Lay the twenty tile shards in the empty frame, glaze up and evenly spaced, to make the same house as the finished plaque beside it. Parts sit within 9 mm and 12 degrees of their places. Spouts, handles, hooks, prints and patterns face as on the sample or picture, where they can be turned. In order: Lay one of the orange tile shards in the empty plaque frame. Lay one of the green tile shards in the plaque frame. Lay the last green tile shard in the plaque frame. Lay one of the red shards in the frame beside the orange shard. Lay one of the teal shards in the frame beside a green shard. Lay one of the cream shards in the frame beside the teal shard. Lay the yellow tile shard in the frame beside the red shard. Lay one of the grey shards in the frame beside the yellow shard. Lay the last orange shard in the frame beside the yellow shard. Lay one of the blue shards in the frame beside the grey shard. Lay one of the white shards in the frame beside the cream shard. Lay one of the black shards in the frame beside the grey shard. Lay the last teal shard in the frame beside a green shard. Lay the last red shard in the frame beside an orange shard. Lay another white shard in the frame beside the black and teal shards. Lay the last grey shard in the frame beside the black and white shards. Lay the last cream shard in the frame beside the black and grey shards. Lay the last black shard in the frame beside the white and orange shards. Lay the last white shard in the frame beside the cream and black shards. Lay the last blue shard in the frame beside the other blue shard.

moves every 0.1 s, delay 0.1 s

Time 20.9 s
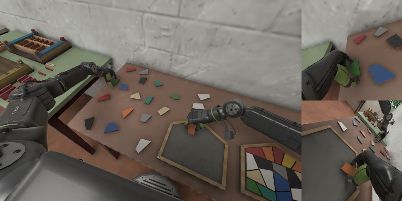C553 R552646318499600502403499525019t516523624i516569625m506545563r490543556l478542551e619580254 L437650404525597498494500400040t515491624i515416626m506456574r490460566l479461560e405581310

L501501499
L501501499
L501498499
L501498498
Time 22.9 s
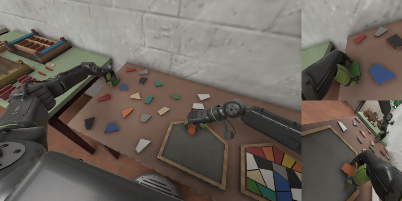C553 R552646318499600502403499525025t516519624i516573626m506545563r490543556l478542551e619579254 L437650404525597498494500400034t515488625i515422626m506456574r490460566l479461560e405581310

Rm500498507r500499504l500499503 Lt500497500i500506500
Rt499500500m500498508r500498507l501498506 Lt500496500i500501500
Ri499501500m500500506l500500503 Lt500495499i500505499r500500499
Rm500501504r500500504l500500503 Lt501490499i501510498m500500497r500500497l500500498
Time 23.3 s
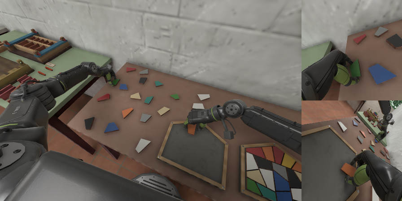C553 R552646318499600502403499525025t516518624i516575626m506543569r490541560l478540555e619579254 L437650404525597498494500400031t515487625i515426626m506456574r490460566l479461560e405581310

Rm500501503r500500502l500500502 Lt501486498i502516497l500500497
R500496499r500500502 L501494498m500500497r500500497
R500491499r500500502 L501486498t501484498i502516497m500500497r500500497l501500497
R501485500500501500500r500500502l501500501 L503478495500501501500m500500497r500500497
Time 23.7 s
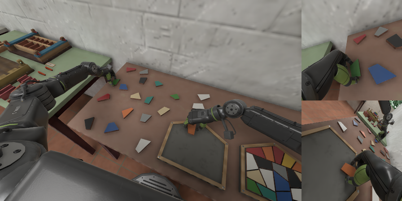C553 R551646318499600502403499525026t515518624i515575626m506543574r490541564l478540558e619579254 L438650404525597498494500400029t515486625i516427626m506456571r490460563l479461557e405581310

R500481502500502500500 L508473489500504501500m500500497r500500497l501499498
R499483506500504500500l500499501 L517477480500507500500m500500497r500500497l500500498
R497490511500507500500l500499501 L527485470500511499500
R496495515500509500500 L535493461500514500500m500500497r500499497l500500498
